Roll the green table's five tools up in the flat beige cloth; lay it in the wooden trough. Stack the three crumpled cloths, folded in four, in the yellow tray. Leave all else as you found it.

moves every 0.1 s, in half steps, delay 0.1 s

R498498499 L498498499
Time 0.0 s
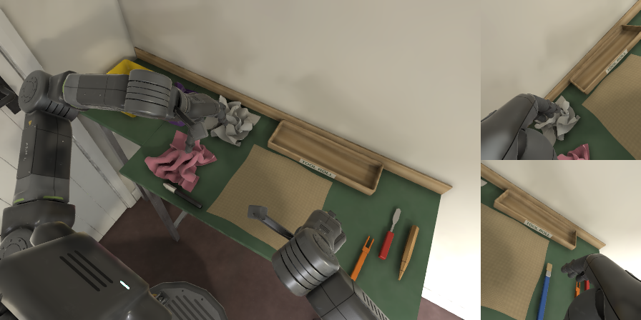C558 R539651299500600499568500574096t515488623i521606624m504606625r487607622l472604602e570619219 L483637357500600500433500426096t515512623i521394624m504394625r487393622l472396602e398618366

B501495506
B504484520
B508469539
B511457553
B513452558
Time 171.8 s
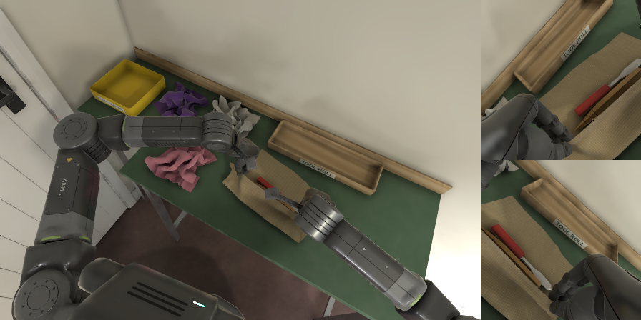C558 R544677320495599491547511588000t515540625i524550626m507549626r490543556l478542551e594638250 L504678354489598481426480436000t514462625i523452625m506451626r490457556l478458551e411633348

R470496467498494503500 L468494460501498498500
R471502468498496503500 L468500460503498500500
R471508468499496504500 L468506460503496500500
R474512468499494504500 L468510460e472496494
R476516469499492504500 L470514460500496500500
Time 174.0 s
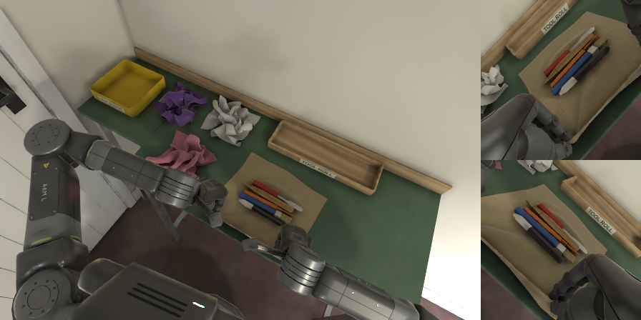C558 R530687302489599490533513593000t516541624i523554626m506552625r490542558l478541552e596644244 L485686327490598483432481429000t514462625i523452625m506451626r490457556l478458551e398635346

Rt499484500i500517500m500517500
Rt500490500i500508499m500509500r500500502l500500502
Rt500497500i500502499m500502500r500500502l500500502
Rr500500502
Rr500500502l500500502
Rr500500502
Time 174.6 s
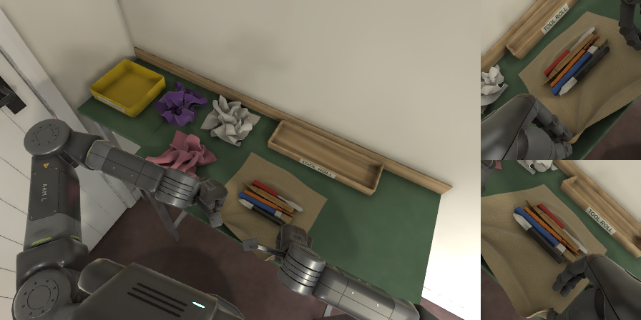C558 R530687302489599490533513593025t515527625i524567625m506567626r490541565l478540558e596644244 L485686327490598483432481429000t514462625i523452625m506451626r490457556l478458551e398635346

hold
Rl501500501
Rr500499501
Rl500499501
R500484500503502500500
R500464503504504498500
R500454523506508495500
R501454548506510492500l501500500
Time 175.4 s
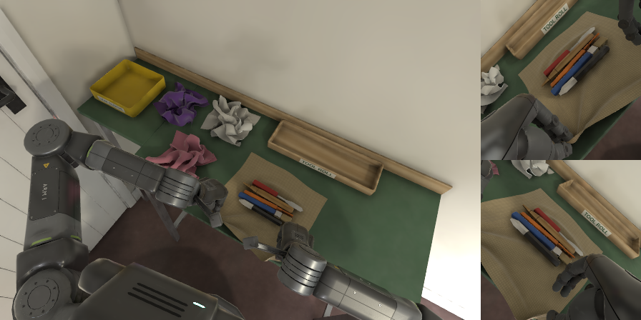C558 R531681303490599493536510593025t515527625i524567625m506567626r490540566l478539560e596641246 L485686327490598483432481429000t514462625i523452625m506451626r490457556l478458551e398635346

R500466573504512491500
R499476590504514491500e466478564
R498490594505514494500
R498498594505512494500
R497510593505510494500
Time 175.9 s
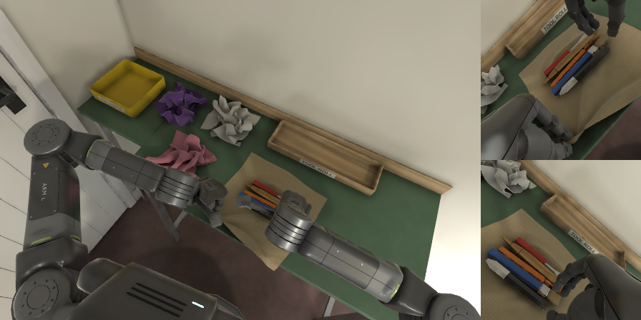C558 R530677325496600497546504588025t515527625i524567625m506567626r490540566l479539560e587637261 L485686327490598483432481429000t514462625i523452625m506451626r490457556l478458551e398635346

R496518595505510494500
R495524589504508495500
R496524580502508497500e459506544
R497520563504506498500
R499512544504504498500
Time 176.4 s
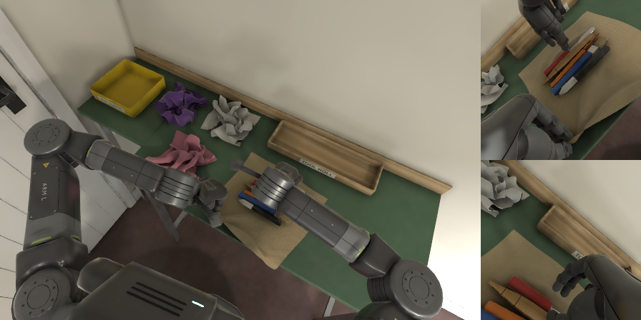C558 R529682347500600499553501585025t515527625i524567625m506567626r490540566l479539560e576639273 L485686327490598483432481429000t514462625i523452625m506451626r490457556l478458551e398635346

R500506523
hold
hold
hold
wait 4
R502504497
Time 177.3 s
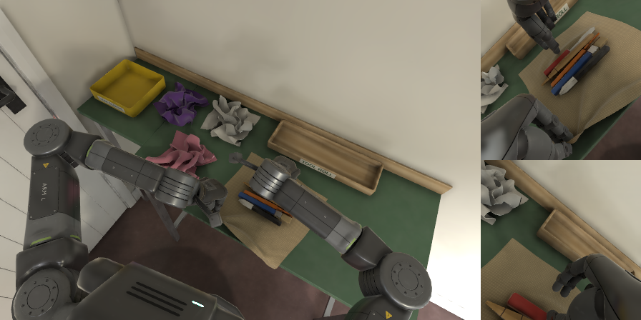C558 R529683350500600500553500585025t515527625i524567625m506567626r490540566l479539560e575640275 L485686327491598483432481429000t514462625i523452625m506451626r490457556l478458551e398635346

R502512497
R502520497
R501522498
R501518498
R501514498
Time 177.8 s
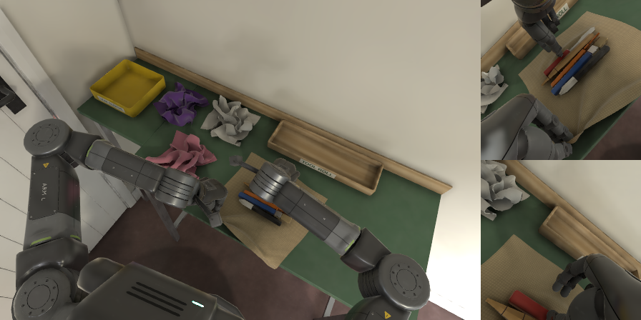C558 R530687350500600500553500585025t515527625i524567625m506567626r490540566l479539560e575642274 L485686327491598483432481429000t514462625i523452625m506451626r490457556l478458551e398635346

hold
hold
hold
hold
hold
R503498500
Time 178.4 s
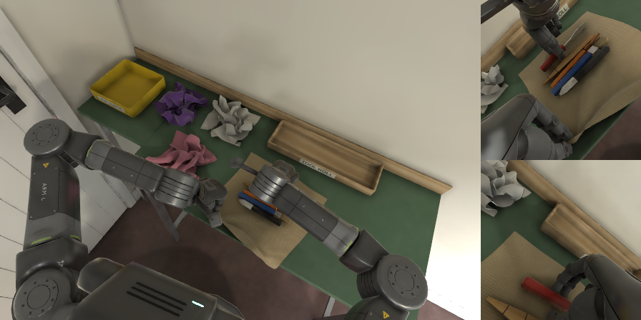C558 R530689350500600500553500585025t515527625i524567625m506567626r490540566l479539560e575643274 L485686327491598483432481429000t514462625i523452625m506451626r490457556l478458551e398635346

R503498502
R505498504
R505498506
R507496508
R507496508
